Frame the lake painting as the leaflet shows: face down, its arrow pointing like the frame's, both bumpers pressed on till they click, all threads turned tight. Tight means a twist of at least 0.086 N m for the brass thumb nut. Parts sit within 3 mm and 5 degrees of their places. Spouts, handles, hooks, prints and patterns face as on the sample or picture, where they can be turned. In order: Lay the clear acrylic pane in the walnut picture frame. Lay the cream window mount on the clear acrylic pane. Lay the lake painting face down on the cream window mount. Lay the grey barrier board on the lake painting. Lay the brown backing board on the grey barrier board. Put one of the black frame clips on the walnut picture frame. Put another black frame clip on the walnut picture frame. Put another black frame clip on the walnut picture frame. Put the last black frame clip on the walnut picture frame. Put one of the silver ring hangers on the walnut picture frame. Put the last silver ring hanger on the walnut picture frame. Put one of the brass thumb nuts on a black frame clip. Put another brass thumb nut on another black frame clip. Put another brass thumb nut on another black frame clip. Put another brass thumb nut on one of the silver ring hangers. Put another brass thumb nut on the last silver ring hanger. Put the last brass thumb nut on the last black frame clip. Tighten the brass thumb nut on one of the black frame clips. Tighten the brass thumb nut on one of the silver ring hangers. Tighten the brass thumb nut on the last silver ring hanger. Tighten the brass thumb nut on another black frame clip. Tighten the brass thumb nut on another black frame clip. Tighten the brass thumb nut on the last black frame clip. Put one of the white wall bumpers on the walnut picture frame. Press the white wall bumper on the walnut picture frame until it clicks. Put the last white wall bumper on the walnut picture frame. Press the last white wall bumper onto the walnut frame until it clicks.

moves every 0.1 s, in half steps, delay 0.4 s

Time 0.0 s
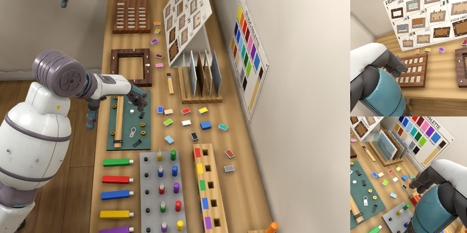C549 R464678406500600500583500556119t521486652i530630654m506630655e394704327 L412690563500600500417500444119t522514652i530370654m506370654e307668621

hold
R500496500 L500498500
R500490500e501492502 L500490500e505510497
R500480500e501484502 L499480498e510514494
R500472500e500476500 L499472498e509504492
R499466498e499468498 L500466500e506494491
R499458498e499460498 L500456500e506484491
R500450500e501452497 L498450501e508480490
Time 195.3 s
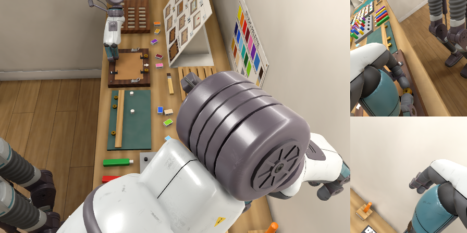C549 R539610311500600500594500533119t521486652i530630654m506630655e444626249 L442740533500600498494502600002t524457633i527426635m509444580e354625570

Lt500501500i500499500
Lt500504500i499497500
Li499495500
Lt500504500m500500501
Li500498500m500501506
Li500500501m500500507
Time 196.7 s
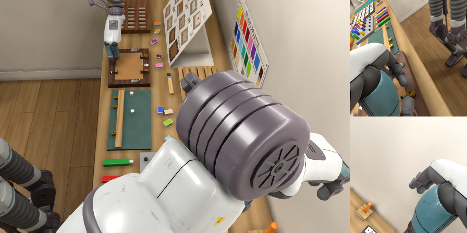C549 R539610311500600500594500533119t521486652i530630654m506630655e444626249 L444736533500600498494501600011t523463633i526420635m509445592e353623570

L500500500
hold
L499498498t501499500i500501500
L502494492i500502499m500500499
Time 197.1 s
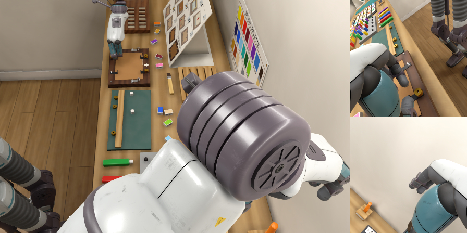C549 R539610311500600500594500533119t521486652i530630654m506630655e444626249 L446735533499600498495502600010t523463633i526420635m509445593e355624570

L505488481i500501500m499500500
L506480461499500498500i500501500
L507474442t500497499i500503499m500500497
L508474425500502500500m500500496
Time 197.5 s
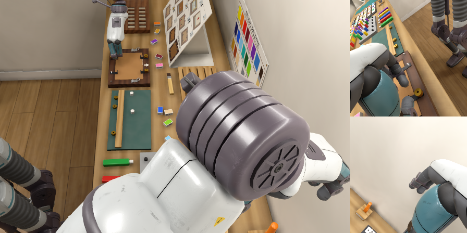C549 R539610311500600500594500533119t521486652i530630654m506630655e444626249 L446734533500600498494502600010t524463633i526421635m509445593e355624570

L509480412t500501500i500501500m500500501
L510492405t500501501i500498501m500500502
L510502405t500502501e531508497
L514510404497502499500m500500501e544514494
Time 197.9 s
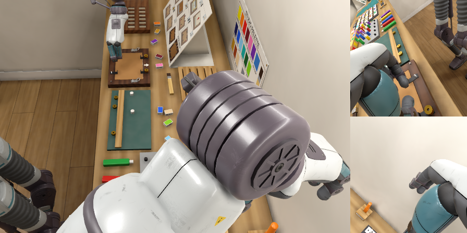C549 R539610311500600500594500533119t521486652i530630654m506630655e444626249 L447729521500600498495502600006t524461632i526423634m508445590e355623570

L518516407e550522493
L520526410500502500500e555528490
L524528420e557530486
L523524439e545524486
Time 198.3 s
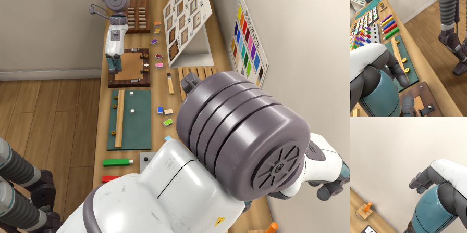C549 R539610311500600500594500533119t521486652i530630654m506630655e444626249 L450729500500600498496502600008t524462633i526421635m508445592e362625569

L513526457e535522488
L507520477
L503512493
L500506500
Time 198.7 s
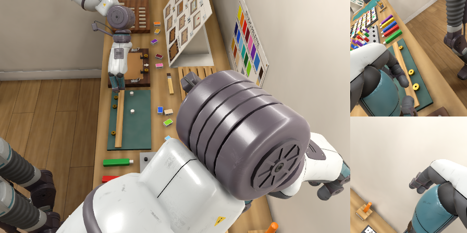C549 R539610311500600500594500533119t521486652i530630654m506630655e444626249 L454735483500600499497501600009t524462633i526421635m508446593e374631566

hold
hold
hold
L493504497
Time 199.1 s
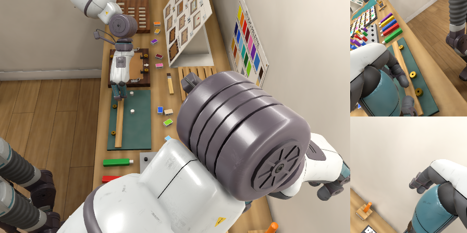C549 R539610311500600500594500533119t521486652i530630654m506630655e444626249 L455738480500600498497502600009t524462633i526421635m508446593e377633565

L483510496
L483514496
L487516498
L492518498
L497518499
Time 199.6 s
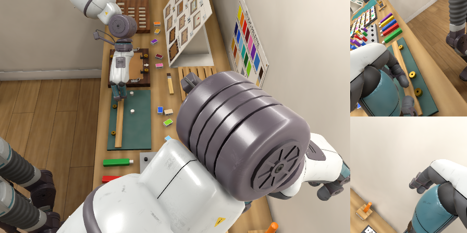C549 R539610311500600500594500533119t521486652i530630654m506630655e444626249 L454739479500600498497502600009t524462633i526421635m508446593e376634565

hold
hold
L500502500
Lt500496500i500503500
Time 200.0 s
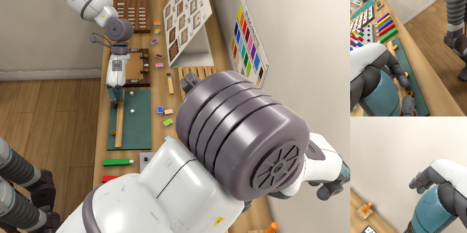C549 R539610311500600500594500533119t521486652i530630654m506630655e444626249 L451742479500600498497502600009t524462633i526421635m508446593e376635565

Lt500495500i500504500
Li500504500
Lt500497500i501504500
Lt500498500i501504500
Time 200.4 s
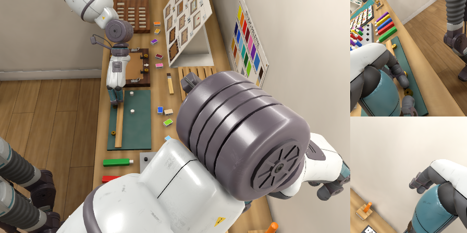C549 R539610311500600500594500533119t521486652i530630654m506630655e444626249 L451743479500600498497502600008t524462633i527422635m508446593e376635565

Lt499498500i500504500
Lt500501500i500500499
Lt500499499i500501499m500500497
Lm500501496
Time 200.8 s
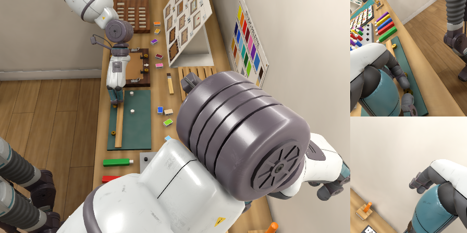C549 R539610311500600500594500533119t521486652i530630654m506630655e444626249 L451743479500600498497502600001t525458633i527426635m508446593e376635565

Lt500497499i500503500
Lm500500496
Lm500500496
Lm500500496
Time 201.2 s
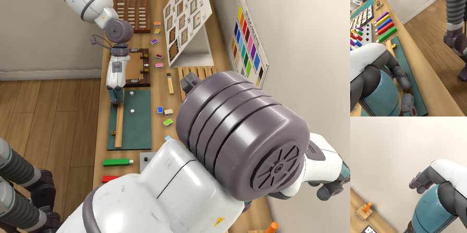C549 R539610311500600500594500533119t521486652i530630654m506630655e444626249 L451743479500600498497502600001t524458633i527427635m508445591e376635565

Lm500500496
L500496500m500499497
L502488499m500499499
L504482500t501496499i501503499
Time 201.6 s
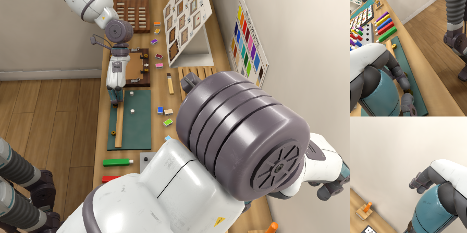C549 R539610311500600500594500533119t521486652i530630654m506630655e444626249 L451743479500600498497502600000t524458633i527428635m508446586e376635565

L511482498t501497499
L528488492
L545496486
L556498484
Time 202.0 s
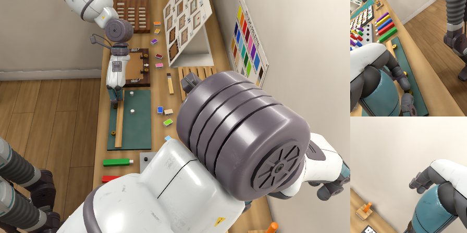C549 R539610311500600500594500533119t521486652i530630654m506630655e444626249 L452741479500600498497502600000t524457633i527428635m508445583e375634565

L557500486
L547504488
L532510492
L518514496e521504492
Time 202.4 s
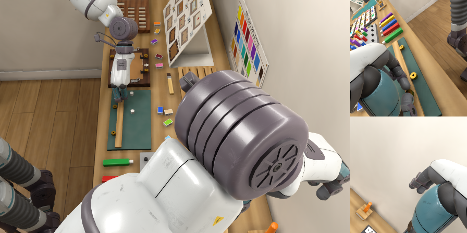C549 R539610311500600500594500533119t521486652i530630654m506630655e444626249 L459739477500600498497502600000t525457633i527428636m508445583e383636563

L506516499
L501512502
L497510499t500498500i500502499
Lt500499500i500501500
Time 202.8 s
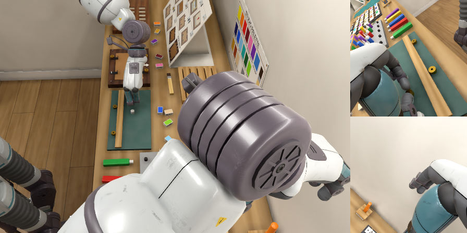C549 R539610311500600500594500533119t521486652i530630654m506630655e444626249 L468741474500600498497502600000t525457633i527428636m508445583e390638560

Lt500501500i500499500
hold
Lt500501500i500498500
Lt500502500i500498500
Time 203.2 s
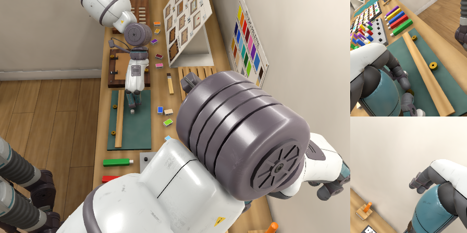C549 R539610311500600500594500533119t521486652i530630654m506630655e444626249 L468742474500600498497502600000t524457633i527428635m508445583e390639560

Lt500504500i499496500
Lt500507500i499493500m500500503
Lt500505500m500501506
Lt500502500m500500507
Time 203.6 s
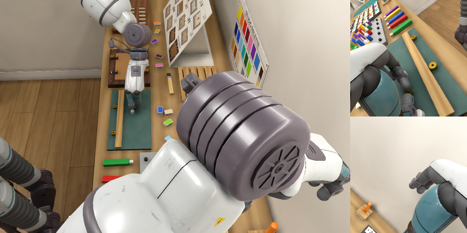C549 R539610311500600500594500533119t521486652i530630654m506630655e444626249 L468743474500600498497502600002t524458633i527427635m508445583e390639560

Lm500500506
L500494500m500500504
L500486500500502500500
L503480501500510500500
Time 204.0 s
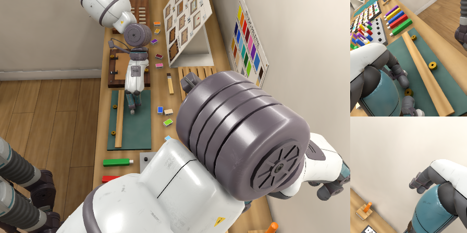C549 R539610311500600500594500533119t521486652i530630654m506630655e444626249 L468743474500600498497502600011t524464633i526420635m508446587e390639560

L505480497500522500500
L509486495500536500500
L510492494501544502500
L510494494501540502500
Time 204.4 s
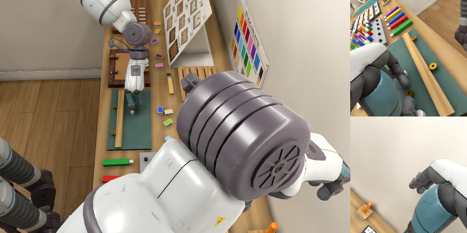C549 R539610311500600500594500533119t521486652i530630654m506630655e444626249 L468741474500600498498502600010t524464633i526420635m508446592e390638560

L509494495501530502500
L503498498501516502500
L500500500
hold
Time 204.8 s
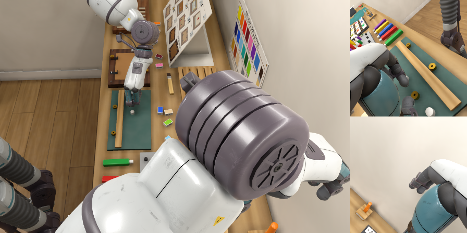C549 R539610311500600500594500533119t521486652i530630654m506630655e444626249 L470738473500600498525502597010t524463633i526420635m508446592e399638556

L500500500500500500500
hold
L494508501
L486516504
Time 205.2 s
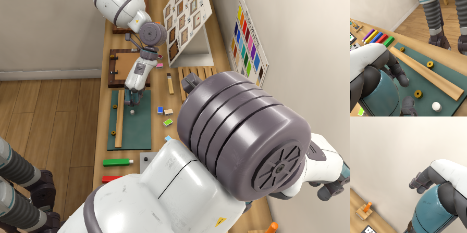C549 R539610311500600500594500533119t521486652i530630654m506630655e444626249 L470738473499600499535501594010t524463633i526420635m508446592e401639555

L485522507
L491522505
L497522502
L500520500
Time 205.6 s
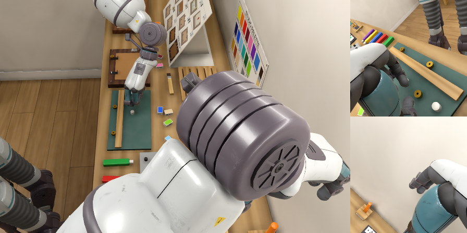C549 R539610311500600500594500533119t521486652i530630654m506630655e444626249 L470739473499600499535502594010t524463633i526420635m508446592e401639555

L500514500
hold
Li499500501
L500502500t500499500i499501501
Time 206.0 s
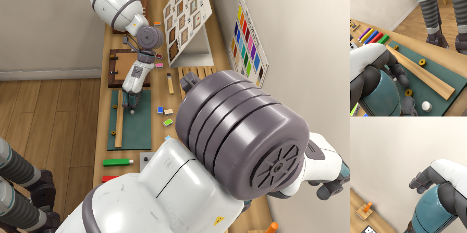C549 R539610311500600500594500533119t521486652i530630654m506630655e444626249 L468744474499600498535502594010t524463633i526420635m508446592e400641555

Lt500496500i500504501
hold
Li501504500
Lt500497500i501504500
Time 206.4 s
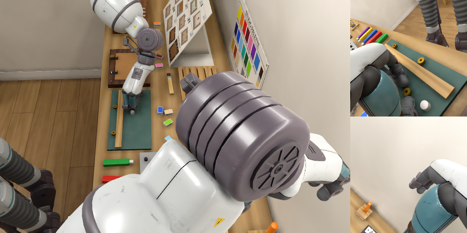C549 R539610311500600500594500533119t521486652i530630654m506630655e444626249 L468744474499600498535502594010t524463633i526421635m508446592e400641555

L499500503i500504500
Lt500501500i500501501
L500502500t500500499i499500499
Lt500499499i500501499m500500496
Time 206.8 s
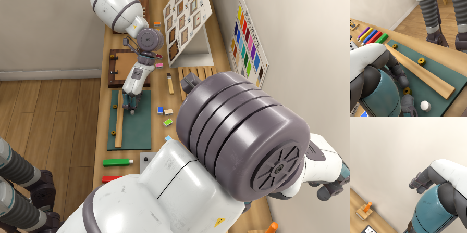C549 R539610310500600500594500533119t521486652i530630654m506630655e444626249 L468744474499600498535502594004t524460633i527425635m508446592e400642555

hold
Lt500497499i500503500
Lm500500496
Lm500500496
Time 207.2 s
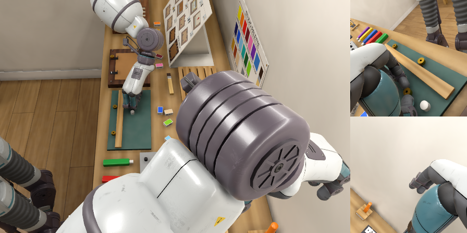C549 R539610311500600500594500533119t521486652i530630654m506630655e444626249 L468744474499600499535502594004t524460633i527426634m508446592e400641555

Lt501497499m500500496
L501502502m500500496
Lm500500496
Lm500499497
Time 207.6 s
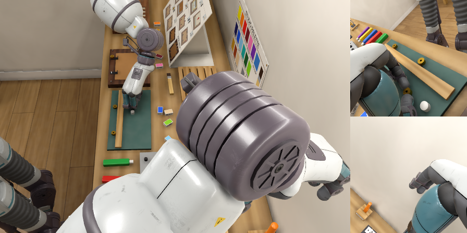C549 R539610311500600500594500533119t521486652i530630654m506630655e444626249 L468744474499600499535502594002t524459632i527427635m508446586e400641555

hold
hold
L500500500
L500496500
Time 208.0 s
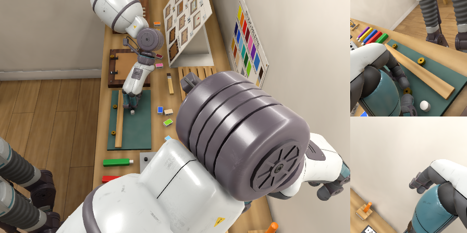C549 R539610311500600500594500533119t521486652i530630654m506630655e444626249 L468744474499600499535502594002t524459632i527427635m509445581e400641555

L501488502
L500480504t500498500m500500501
L502474515500498500500m500500502
L503470528500494500500m500501503
L505470551500490500500
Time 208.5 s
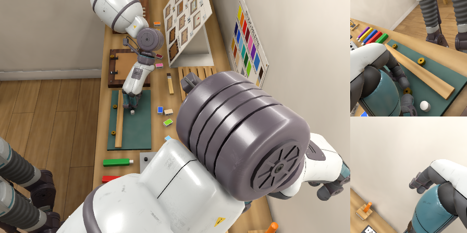C549 R539610311500600500594500533119t521486652i530630654m506630655e444626249 L468744474499600499535502594003t524459632i527427635m509445581e400641555

L506472567498488501500
L504474580498488501500
L503476585500488500500
L498478588500486500500
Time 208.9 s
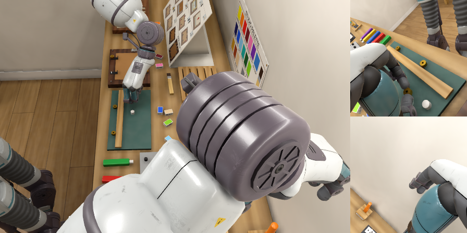C549 R539610310500600500594500533119t521486652i530630654m506630655e444626249 L469738479500600499532501595003t524459633i527427635m508445583e396637558

L493482589500484500500
L492484590500486500500
L488488587500486500500e460478515
L486492588503486501500
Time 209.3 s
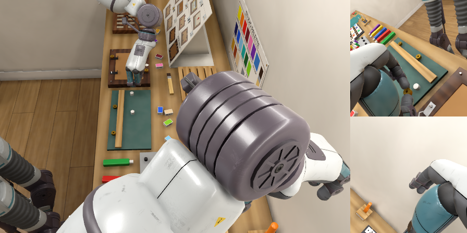C549 R539610311500600500594500533119t521486652i530630654m506630655e444626249 L470732496500600498523502597002t524459633i527427635m508446584e386633563

L486498588503486501500
L489506589500486500500
L491510588500486500500
L495518583500486500500
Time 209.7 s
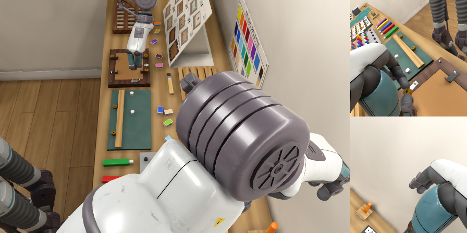C549 R539610311500600500594500533119t521486652i530630654m506630655e444627249 L468729516500600498512502599002t524459633i527427635m508446584e377628566

L499524575500488500500
L502526557502490499500
L502522538503492501500
L502516522
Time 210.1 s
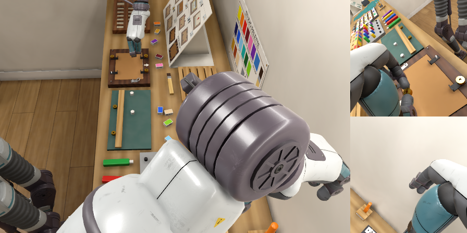C549 R539610311500600500594500533119t521486652i530630654m506630655e444626249 L466730535500600498501502600002t524459633i527427635m508446584e371628567

L501510509
hold
L500502500
hold
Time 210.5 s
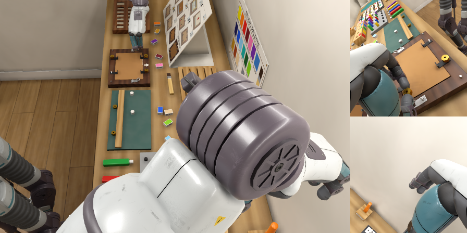C549 R539610311500600500594500533119t521486652i530630654m506630655e444626249 L466735546500600498494502600002t524459633i527427635m508446584e372630567

hold
L493502500
L487504501
L485506502
L485506502
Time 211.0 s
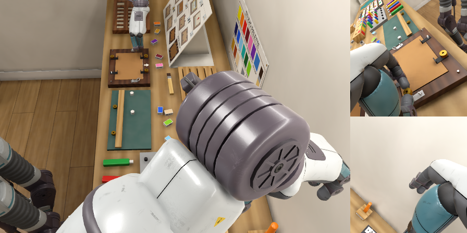C549 R539610311500600500594500533119t521486652i530630654m506630655e444626249 L466736547500600498495502600002t524459633i527427635m508446584e372631567

L488506500
L494504499
L499504498
L500506500
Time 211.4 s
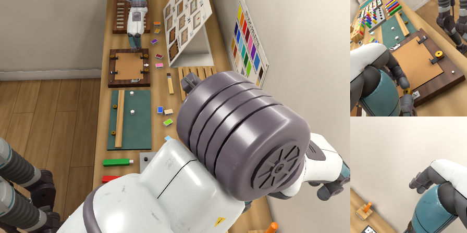C549 R539610311500600500594500533119t521486652i530630654m506630655e444626249 L463737547500600498494502600002t524459633i527427635m508446584e370630567

L500508500
L500506500
L500506500
L500506500t501499500m500500501
